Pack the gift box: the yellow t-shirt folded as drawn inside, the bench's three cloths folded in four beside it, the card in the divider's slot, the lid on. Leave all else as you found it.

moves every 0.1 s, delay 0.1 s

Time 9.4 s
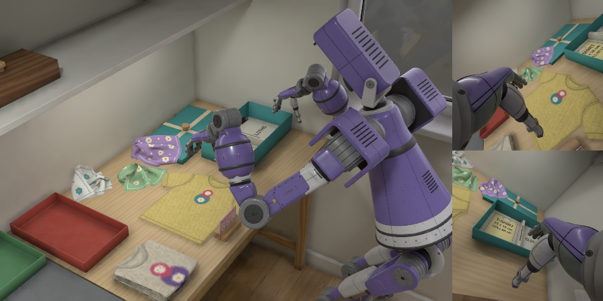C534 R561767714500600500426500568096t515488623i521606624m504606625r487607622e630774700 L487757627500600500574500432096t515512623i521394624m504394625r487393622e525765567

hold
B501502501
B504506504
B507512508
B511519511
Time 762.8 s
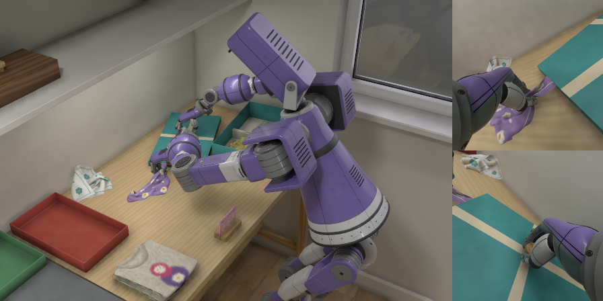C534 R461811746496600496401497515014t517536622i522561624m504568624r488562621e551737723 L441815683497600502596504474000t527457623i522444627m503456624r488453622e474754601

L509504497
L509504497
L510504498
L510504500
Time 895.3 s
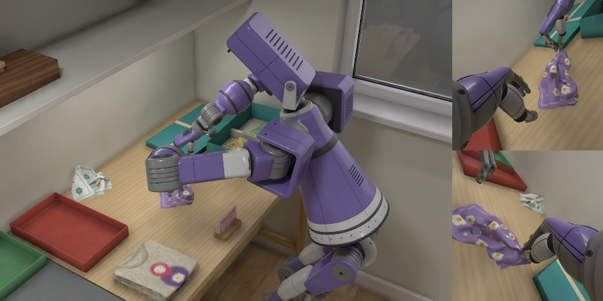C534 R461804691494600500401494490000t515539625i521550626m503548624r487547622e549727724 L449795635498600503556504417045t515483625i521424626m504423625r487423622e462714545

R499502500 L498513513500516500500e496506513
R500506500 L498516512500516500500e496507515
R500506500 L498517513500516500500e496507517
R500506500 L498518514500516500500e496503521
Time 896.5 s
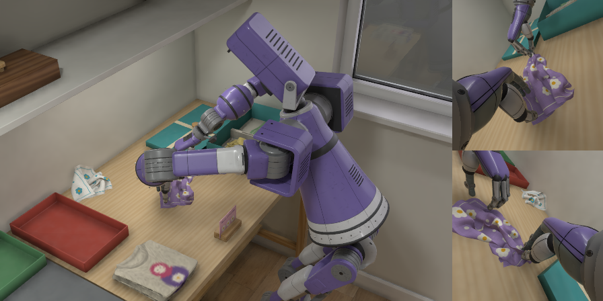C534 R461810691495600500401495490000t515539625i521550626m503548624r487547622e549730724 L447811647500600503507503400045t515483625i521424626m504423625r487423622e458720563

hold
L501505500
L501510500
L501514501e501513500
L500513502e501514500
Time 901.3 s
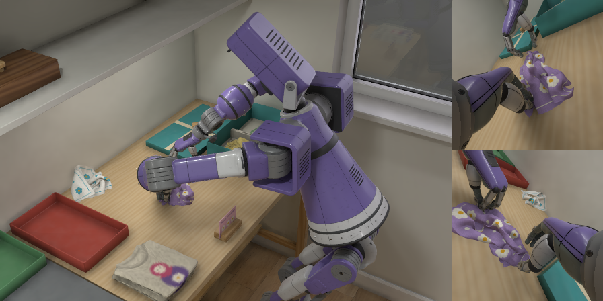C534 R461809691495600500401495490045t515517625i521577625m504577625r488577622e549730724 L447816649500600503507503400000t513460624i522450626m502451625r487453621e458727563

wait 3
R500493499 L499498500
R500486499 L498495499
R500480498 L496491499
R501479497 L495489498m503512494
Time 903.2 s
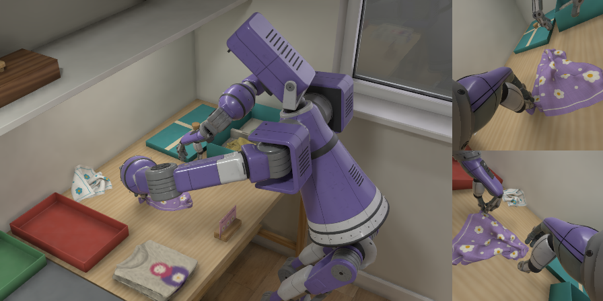C534 R469791673495600502408495539044t515517625i521577625m504577625r488577622e542728720 L427808644500600504509504401000t514460625i522451625m509449627r487453621e459731559

R504499483501510499500 L485499498
R503499487500507499500 L490500498500499500500
R501500493 L494500499
R501501497500501500500
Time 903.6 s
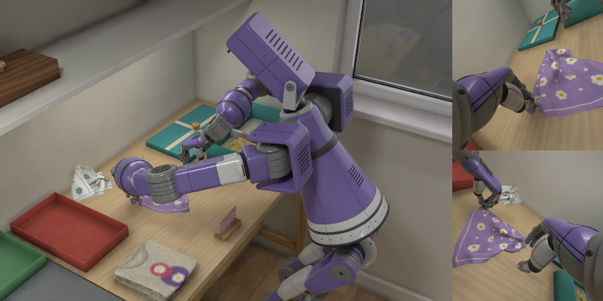C534 R471791665496600503415495552044t515517625i521577625m504577625r488577622e534730714 L420808642500600505510505401000t514460625i522451625m509449627r487453621e460734560

hold
hold
hold
R498501494500503500500
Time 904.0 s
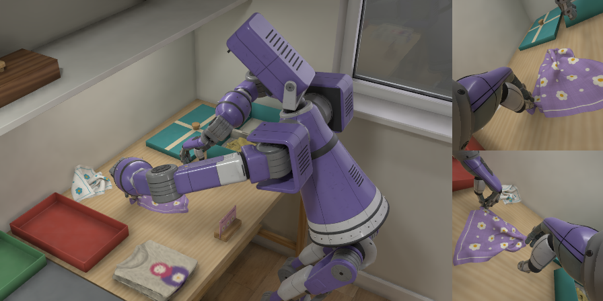C534 R471791665496600503415495553044t515517625i521577625m504577625r488577622e534731714 L420808642500600505510505401000t514460625i522451625m509449627r487453621e460734561

R496503488500507500500
R493506481499511499500
R491509477499513499500e476510472
R491513475500514500500e475512468
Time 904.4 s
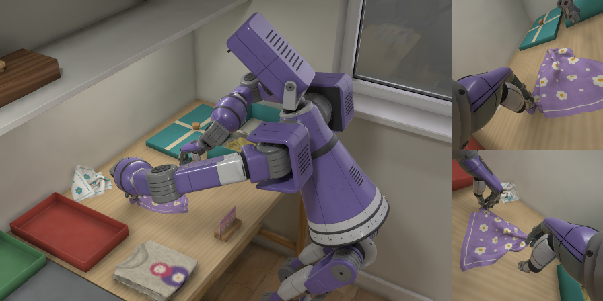C534 R470792660496600503421495561044t515517625i521577625m504577625r488577622e529733709 L420808642500600505511505401000t514460625i522451625m509449627r487453621e460734561

R491516474500516500500
R491519475500516499500
R490520475500516500500
R490525475500516500500
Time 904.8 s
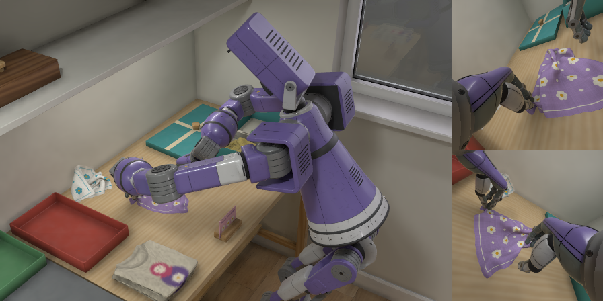C534 R466800649498600503438497578044t515517625i521577625m504577625r488577622e519740694 L420808642500600505511505401000t514460625i522451625m509449627r487453621e460734561

R490530475500515500500
R492529482500511501500e498527466
R495524490500508501500e505526478
R498519497e507521488
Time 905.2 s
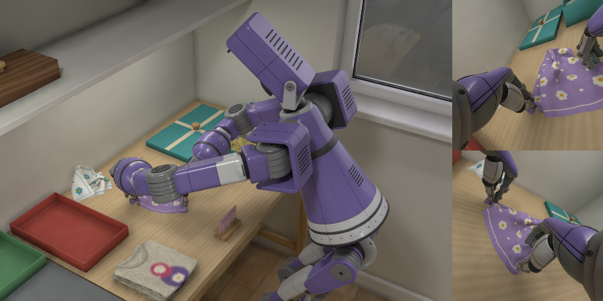C534 R462811640499600503454497589044t515517625i521577625m504576625r488577622e515750678 L419808642500600505511505401000t514460625i522451625m509449627r487453621e460734561

R500515499e506515493
R500509500
R500506500
hold
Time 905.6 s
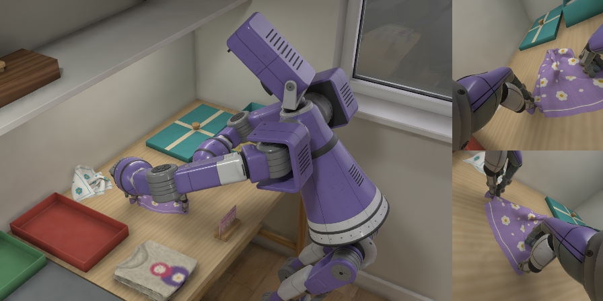C534 R462816639499600503456497590044t515517625i521577625m504577625r488577622e518756674 L420808642500600505510505401000t514460625i522451625m509449627r487453621e460734561

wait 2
Rt501500500
Rt501504500i500498500m500497500r500497500
Rt501505500i500495500m500495500r500495500
R500503501m500495500
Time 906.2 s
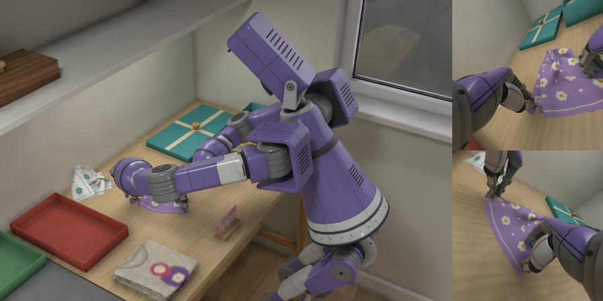C534 R462816639499600503456497590044t514517624i521576625m504576625r488576622e518757675 L420808642500600505511505401000t514460625i522451625m509449627r487453621e460734561

Rt501505500i500496500m500495500r500495500
Ri500496500m500495500r500495500
Rt501505500i500496500m500495500r500495500
Ri501496500m500495500r500495500
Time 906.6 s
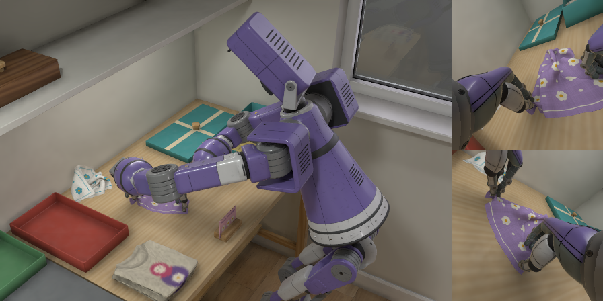C534 R462816639499600502456497590035t514520624i520571625m504569625r488570622e518757675 L420808642500600505511505401000t514460625i522451625m509449627r487453621e460734561

Rt500505500i501496500m500495500r500495500
Rt500506500i500496500m500495500r500495500
Ri500496500m500495500r500495500
Rt501506500i500495500m500495500r500495500
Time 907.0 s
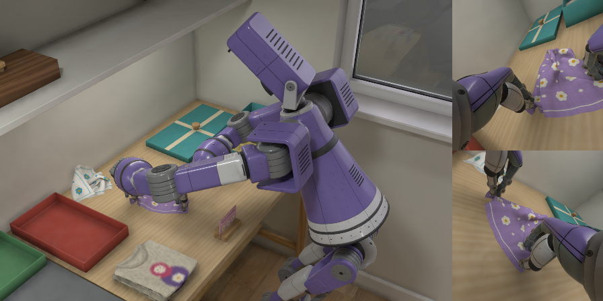C534 R462816639499600502456497590026t514523625i521565625m504563626r488563622e518757675 L420808642500600505511505401000t514460625i522451625m509449627r487453621e460734561

Rt501506500i500495500m500494500r500495500
Rt501507500i500495500m500494500r500495500
Rt500507500i500495500m500494500r500495500
Rt500507500i500495500m500494500r500495500
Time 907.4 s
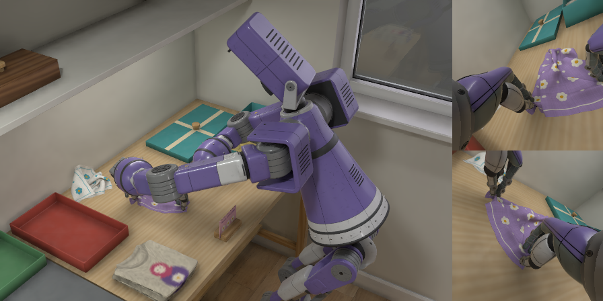C534 R462816639498600503456497590016t515528625i521560625m504557626r488558622e518757675 L420808642500600505511505401000t514460625i522451625m509449627r487453621e460734561

Rt500507499i500495500m500494499r500495500
Rt500508499i500495500m500494499r500495500
Rt501507500i500495500r500495500
Rt501504500i500494499m500497500r500496500
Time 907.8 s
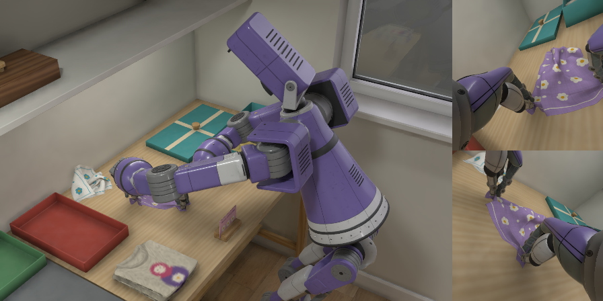C534 R461816639498600503456497590001t514535625i521554626m504549625r488551622e518757675 L420808642500600505511505401000t514460625i522451625m509449627r487453621e460734561

Rt501503499m500499499
Rt502516494i499491496m500494497
Rt503528488i498485493m501490495
Rt505536483i497481491m501488494
